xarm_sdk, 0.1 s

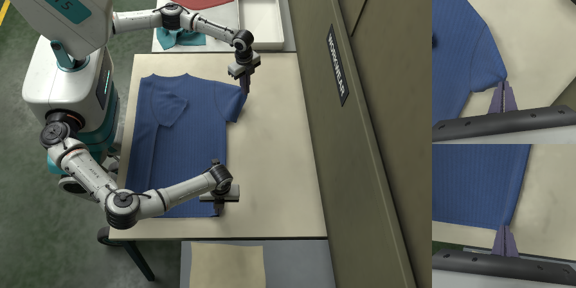R 520 -331 41, -2 0 -100, 100 0 -2, 2. L 636 172 92, 9 -8 -99, 79 61 2, 4. Base. Camera 509 -831 1310, 0 52 -85, 100 0 0
right.set_servo_cartesian([519.9, -330.9, 40.6, -179.0, 0.2, 90.2])
right.set_gripper_position(13)
left.set_servo_cartesian([635.9, 171.8, 92.1, 178.6, 6.8, 127.4])
left.set_gripper_position(29)
base.move(0.0, 0.0, 0.0)

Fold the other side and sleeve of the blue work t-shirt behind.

right.set_servo_cartesian([516.8, -330.9, 46.5, -179.5, 0.2, 90.2])
right.set_gripper_position(14)
left.set_servo_cartesian([627.0, 171.7, 110.2, 178.4, 5.7, 124.9])
left.set_gripper_position(39)
base.move(-0.2, 0.0, 0.0)
